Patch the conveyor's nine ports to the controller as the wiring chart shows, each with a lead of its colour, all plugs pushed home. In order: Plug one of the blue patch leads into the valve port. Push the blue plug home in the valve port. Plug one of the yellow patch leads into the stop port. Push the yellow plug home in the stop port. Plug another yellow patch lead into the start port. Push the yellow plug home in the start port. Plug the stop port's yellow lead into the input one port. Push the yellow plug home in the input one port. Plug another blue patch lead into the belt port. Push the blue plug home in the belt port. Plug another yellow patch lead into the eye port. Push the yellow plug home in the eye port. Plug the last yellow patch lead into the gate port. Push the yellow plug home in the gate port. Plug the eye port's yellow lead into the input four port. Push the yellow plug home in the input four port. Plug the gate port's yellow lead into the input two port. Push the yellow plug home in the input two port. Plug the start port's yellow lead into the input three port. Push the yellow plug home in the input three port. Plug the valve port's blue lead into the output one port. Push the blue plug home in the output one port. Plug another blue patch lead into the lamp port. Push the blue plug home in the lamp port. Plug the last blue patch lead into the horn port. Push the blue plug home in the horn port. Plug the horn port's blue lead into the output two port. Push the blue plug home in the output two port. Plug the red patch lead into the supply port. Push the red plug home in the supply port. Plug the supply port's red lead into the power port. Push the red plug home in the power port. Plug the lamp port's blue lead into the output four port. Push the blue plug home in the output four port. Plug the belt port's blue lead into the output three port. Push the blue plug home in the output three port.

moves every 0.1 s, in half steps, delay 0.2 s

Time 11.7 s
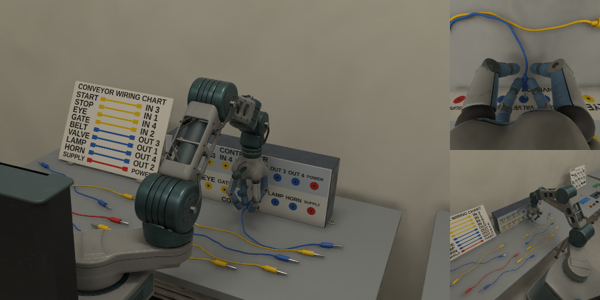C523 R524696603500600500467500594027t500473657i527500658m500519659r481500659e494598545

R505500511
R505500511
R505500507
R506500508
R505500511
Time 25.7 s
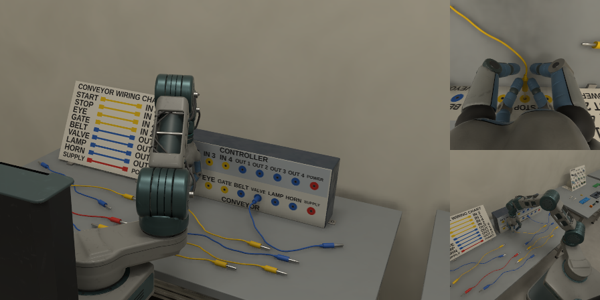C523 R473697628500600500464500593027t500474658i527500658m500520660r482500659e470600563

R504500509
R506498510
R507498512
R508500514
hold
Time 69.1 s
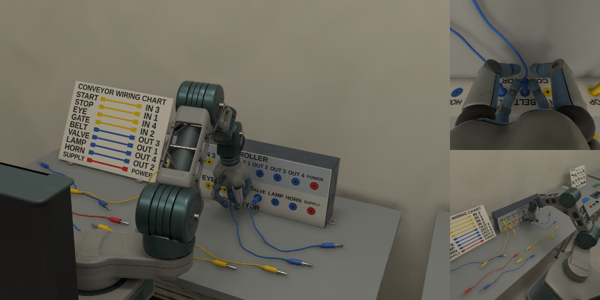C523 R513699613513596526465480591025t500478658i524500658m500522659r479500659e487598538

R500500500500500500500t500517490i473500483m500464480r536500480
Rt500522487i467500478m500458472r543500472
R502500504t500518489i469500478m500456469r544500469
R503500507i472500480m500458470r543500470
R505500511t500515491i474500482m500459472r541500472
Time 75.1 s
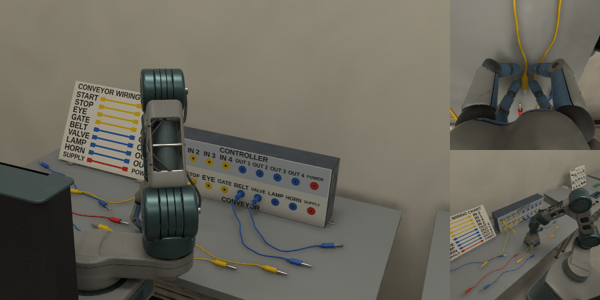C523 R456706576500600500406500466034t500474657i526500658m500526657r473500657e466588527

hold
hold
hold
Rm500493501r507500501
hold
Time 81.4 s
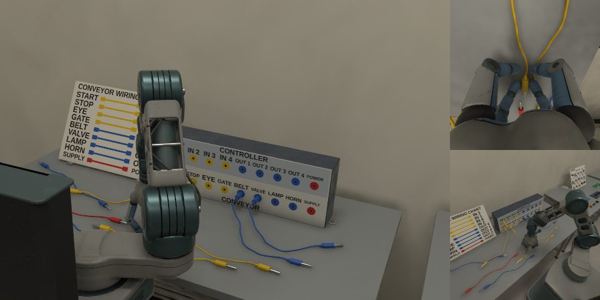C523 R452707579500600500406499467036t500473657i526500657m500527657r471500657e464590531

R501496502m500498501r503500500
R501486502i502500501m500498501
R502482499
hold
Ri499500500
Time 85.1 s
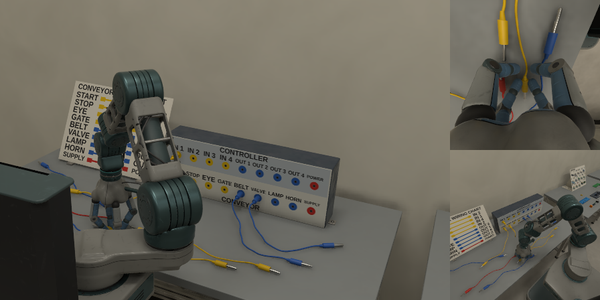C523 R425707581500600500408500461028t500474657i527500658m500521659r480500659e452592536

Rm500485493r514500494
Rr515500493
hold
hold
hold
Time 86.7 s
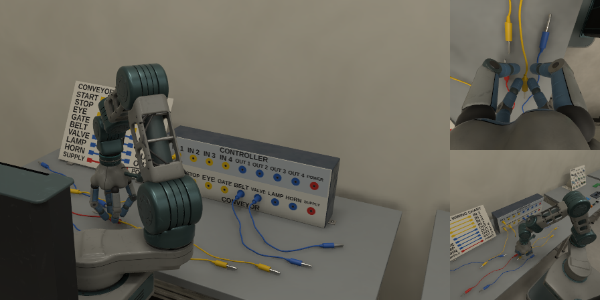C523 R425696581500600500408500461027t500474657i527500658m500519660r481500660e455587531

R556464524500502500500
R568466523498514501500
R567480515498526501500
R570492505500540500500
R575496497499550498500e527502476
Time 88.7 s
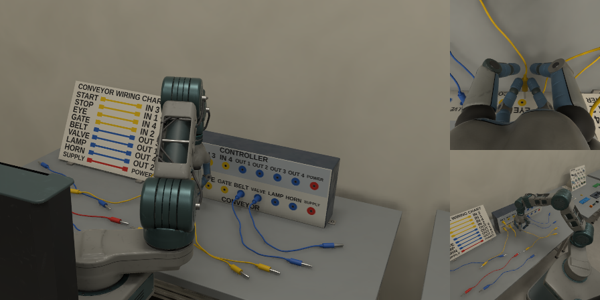C523 R481692615500600499465501594027t500474657i527500658m500519660r481500660e476599550

R503504507
hold
hold
hold
R506504500500502500500
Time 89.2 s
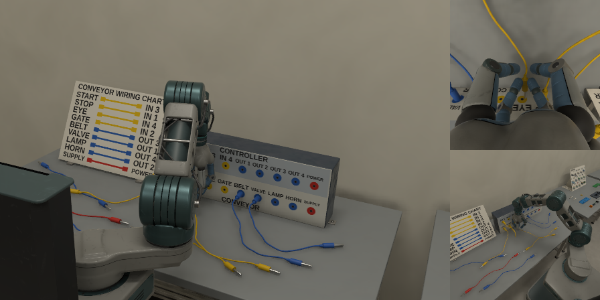C523 R483695621500600500465500594027t500474657i527500658m500519660r481500660e477602555

R513508499
R512508503500502500500
R508504508
R505500511
R505498513
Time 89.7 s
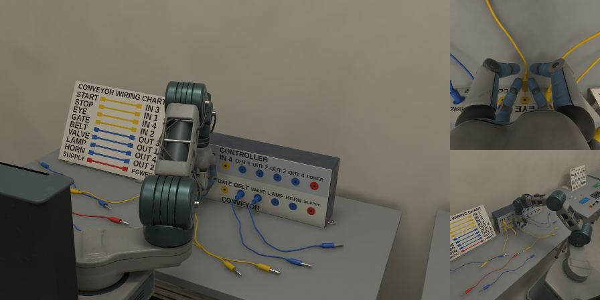C523 R485697621500600500467500594027t500474657i527500658m500519660r481500660e478603555

R506500510
R503502507
R503500507
R505500511
R505500513
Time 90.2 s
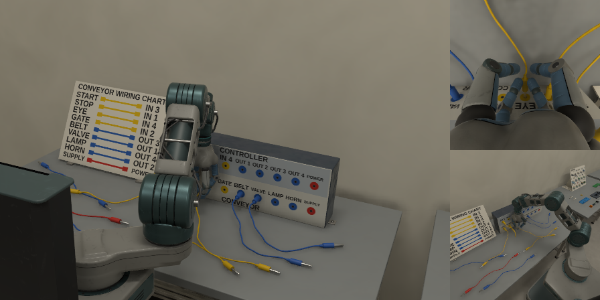C523 R486697624500600500467500594026t500474657i527500658m500519660r481500660e478604557

R506500515
hold
R503500507
R502500506502500499500
hold
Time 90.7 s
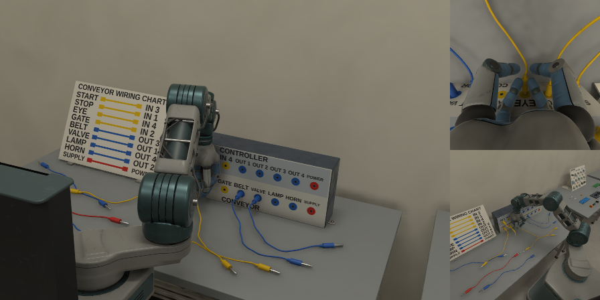C523 R487697626500600499467500594026t500474657i527500658m500519659r481500659e479605560

hold
hold
hold
hold
hold
hold
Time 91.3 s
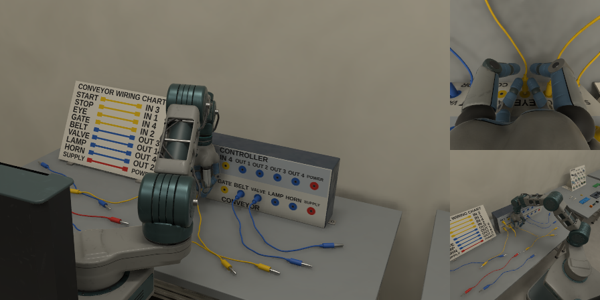C523 R487697626500600500467500594026t500474657i527500658m500519659r481500659e478605559

R501498502m500498498r502500498
R500500500502500499500m500499499r501500499
R498508496515500494500t500499500i501500500m500501500r499500500
R496514491527500487500t500496500i504500500m500502500r498500500
R496514491534500483500t500495500i505500500m500505500r496500500
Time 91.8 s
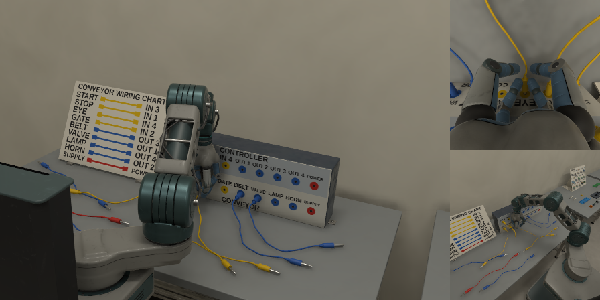C523 R487697626501600501467499594027t500474657i527500658m500520659r480500659e478605559

R498512496532500484500t500499500i501500500
R500504500521500489500t500502500i499500500r498500500
Rr499500500
R500500500502498499500m500503500r497500500
Ri499500500m500506499r494500499
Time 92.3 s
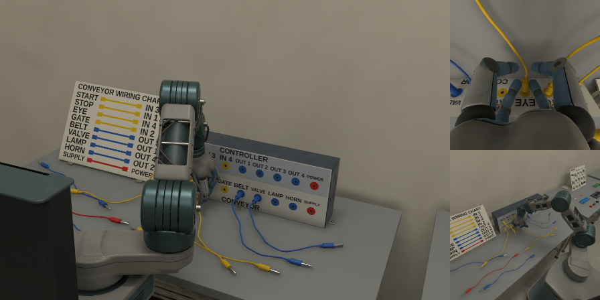C523 R487699625513596525465480592035t500471657i530500658m500524659r476500659e475600547

Rm500504499
Rm500502499r498500499
Rt500506500i494500500m500491499r510500499
R497502499t500512500i488500500m500486499r515500499
R497502499500502500500t500512500i488500500r512500499
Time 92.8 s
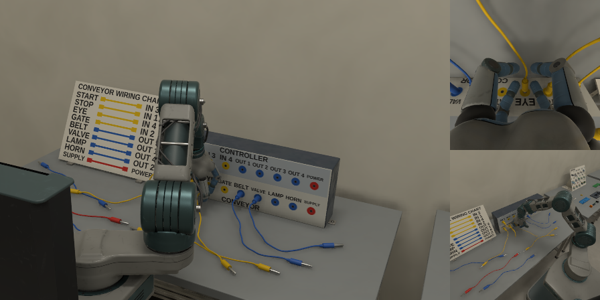C523 R487699625513596526464480591038t500472657i528500658m500529658r471500658e474599547

Rt500505497i491500496m500491495r509500495
R500502500t500515492i476500487m500473486r528500485
R501502502t500520488i468500479m500463477r538500476
Rt500519489i468500478m500461474r541500473
R502500506t500519488i468500476m500459471r542500470
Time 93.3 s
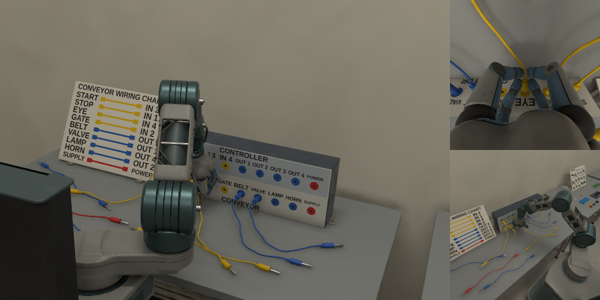C523 R487699625513596526465479592014t500487654i514500655m500520658r480500658e474600547

R504500509t500517489i470500478m500461473r540500472
R505500513t500516490i472500480m500462475r539500474
R507500517t500515491i473500481m500464476r537500475
R508500518t500514491i474500482m500464477r536500476
R509500520t500514492i474500483m500465478r536500477
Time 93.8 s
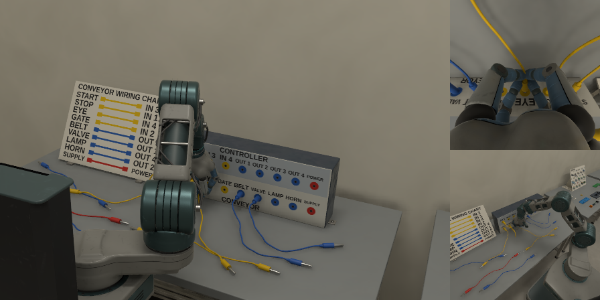C523 R487699626513596526465480592010t500490653i511500654m500519658r481500658e474600548

Ri475500483m500466478
Rt500513492m500466479r535500478
Ri476500484
Rt500513493m500467480r534500479
Rt500512493i477500485
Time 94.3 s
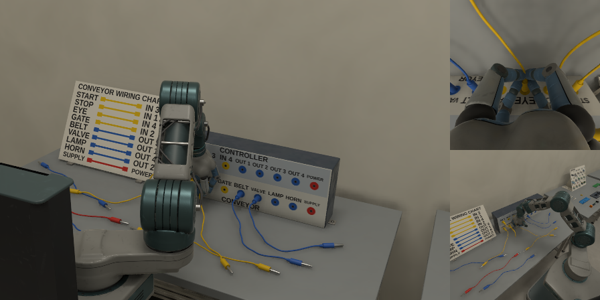C523 R488699628513596526465480592010t500490654i512500655m500519658r481500658e475601549

Rm500468480r533500479
R505500513m500468481r533500480
R507500517i478500486
R508500518m500469481
R507502517
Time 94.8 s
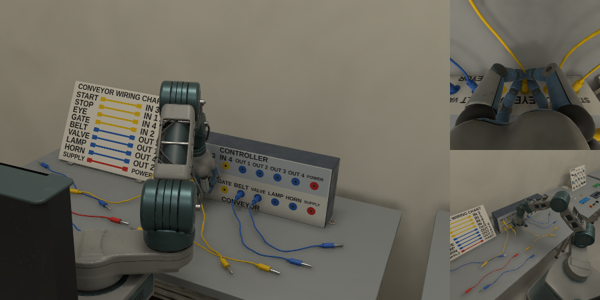C523 R488699628513596526465480592010t500490654i512500655m500519658r481500658e475601549

Rt500511493r532500480
Rr532500481
hold
hold
R503502507t500509495i481500488m500472484r529500483e501506497
R497500497t500499499i494500496m500485492r515500491e498502486
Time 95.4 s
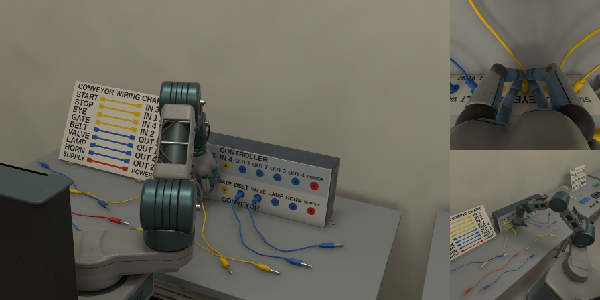C523 R489699629513596525465480592010t500490654i512500655m500519658r481500658e475601550

R489492479t500488503i509500502m500501498r499500498
R480480457t500485504i514500503m500507500r493500499
R469462433t500485504i515500503m500508500
R472448423500502500500t500493501i509500501m500506500
R489458422497512503500t500498500i503500500
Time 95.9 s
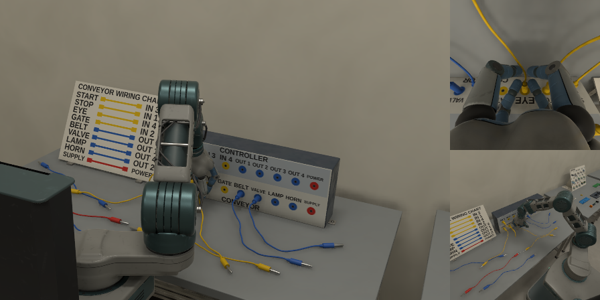C523 R486696623513596527465479591027t500477657i522500657m500523657r477500657e474599545

R509472424493526505500
R532486421492542506500t500501500i499500500
R549494416492552506500
R563500408490562508500
R571504405490566508500
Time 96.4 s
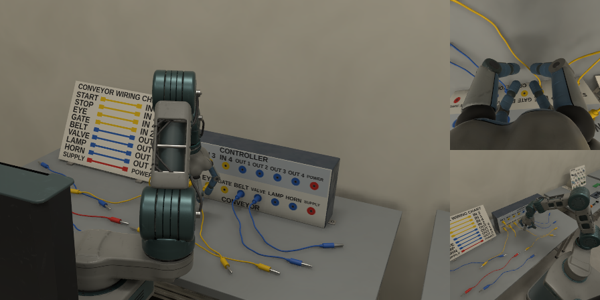C523 R489688599516597519493482598034t500473658i527500657m500527657r473500658e474588526

R574506404491568510500
R574506404494568511500e526498452
R575506401494568511500e527500452
R575504401497568512500e530500453
R574506404498566512500e531500450
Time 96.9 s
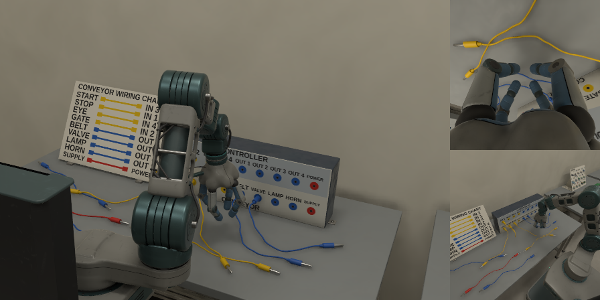C523 R506689576514599505547489587034t500474658i526500657m500527657r473500658e479586516

R574506404500566511500
R570504408500562511500
R564504415502558510500
R556504427504550509500
R545504442503540507500
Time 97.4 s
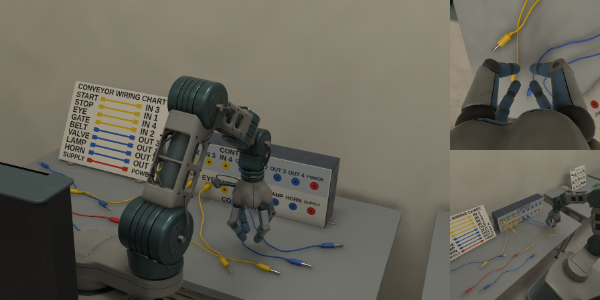C523 R525691550504600498589497545034t500474658i526500657m500527657r473500658e487586503

R525502468502522504500
R509500490500508500500
hold
hold
hold
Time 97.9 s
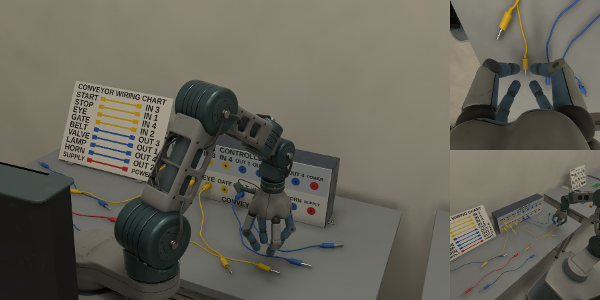C523 R532691540500600500598500522034t500474658i526500657m500527657r473500658e491587496

hold
R485528511500498500500
R471556519500496500500
R471564519
R479554513500496500500
R490544506
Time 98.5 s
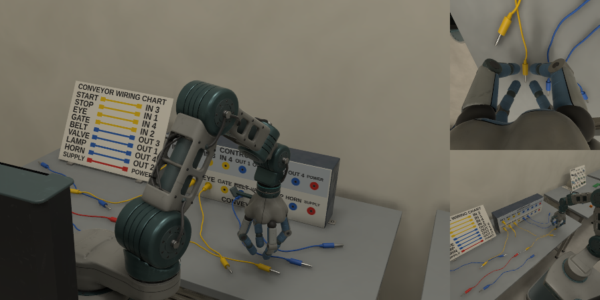C523 R529697542500600500597500523034t500474658i526500657m500527657r473500658e492588500

R494532502
R498518501
hold
hold
hold
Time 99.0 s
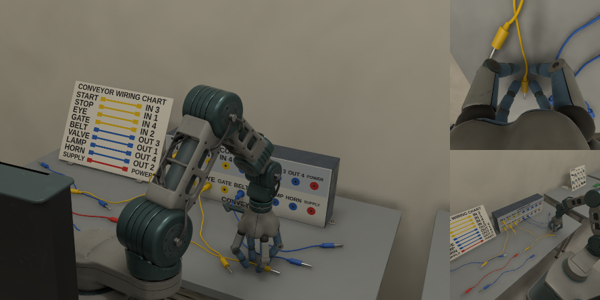C523 R527708544500600500597500525034t500474658i526500657m500527657r473500658e494591505

Rm500493501r507500501
hold
Rm500493501r507500500
Rm500492499r508500499
Rm500492499r508500499
Rm500491498r508500499
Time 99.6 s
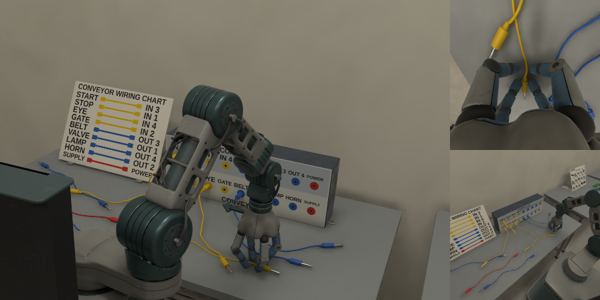C523 R527708544500600500597500525029t500474658i526500657m500522659r479500659e494591505

R500502500m500489497r510500497
Rm500487495r514500495
Rm500485493r515500493
hold
hold
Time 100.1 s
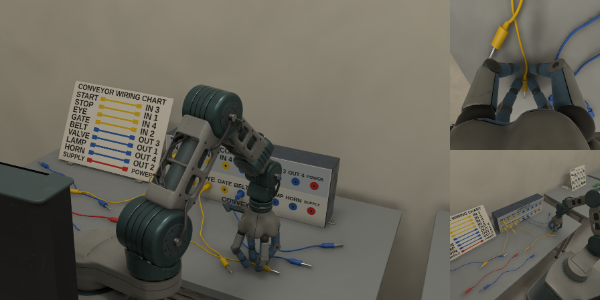C523 R527707544500600500597500525027t500474658i526500657m500520660r481500660e494591505

R498496501
R498490501
R500476500
R500464500
R500454500
R500452500e485488480
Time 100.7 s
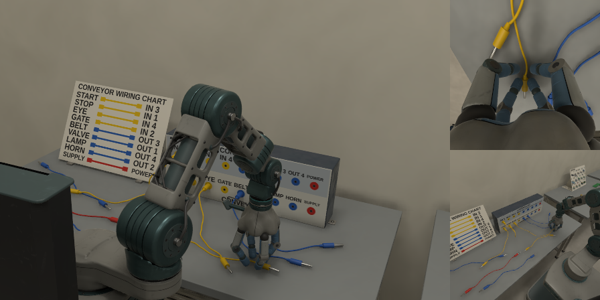C523 R527705544500600500597500525027t500474658i526500657m500519660r481500660e493590504

R500468500e489498485
Re496498495
hold
hold
hold
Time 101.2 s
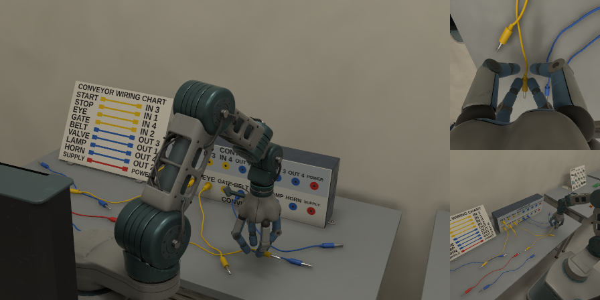C523 R526696544500600500597500525027t500474658i526500657m500519660r481500660e490587500

hold
R485484530
R470468558500498500500
R465470567500488500500
R467480560500474500500
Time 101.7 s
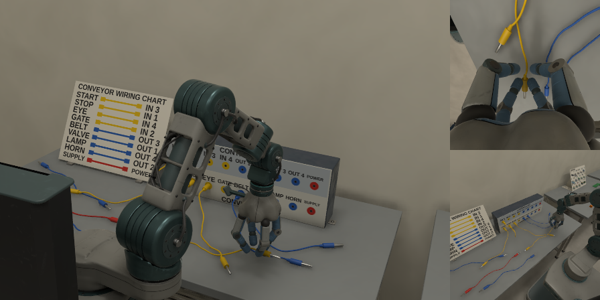C523 R526695546500600500597500525027t500474658i526500657m500519660r481500660e490587500

R469488556500458500500
R467492560500446500500
R463498568500436500500
R460498575500428500500
R457500579500424500500e493518551
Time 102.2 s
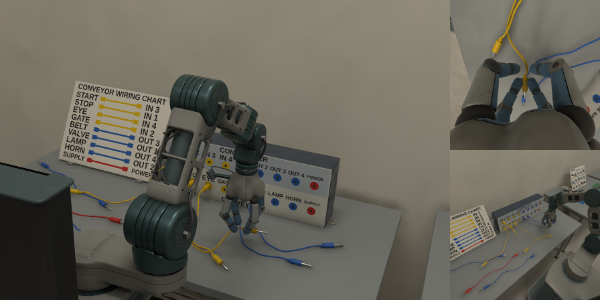C523 R517690562500600500586500552027t500474658i526500657m500519660r481500660e487587509

R457498579500424500500e492518553
R456498577500424500500e491518556
R458500581500424500500e490518558
R462502579500426500500e491522560
R468504574503432501500
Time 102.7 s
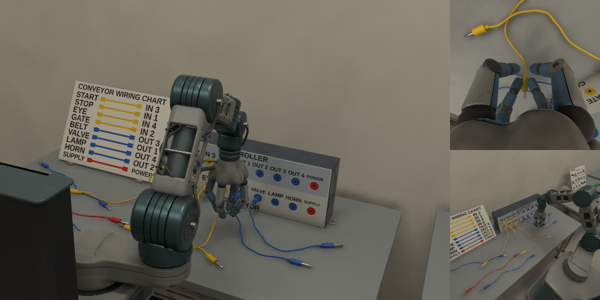C523 R506689583500600499533500594027t500474658i526500657m500519660r481500660e485591523

R475508565503440501500
R485510558500450500500
R494514557500466500500
R500518556502480499500
R508522549502490499500
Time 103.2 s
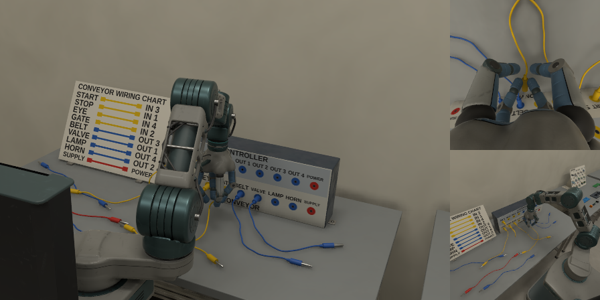C523 R498691602500600499475500597027t500474658i526500657m500519660r481500660e484596538

R511522541
R508514525
hold
hold
hold
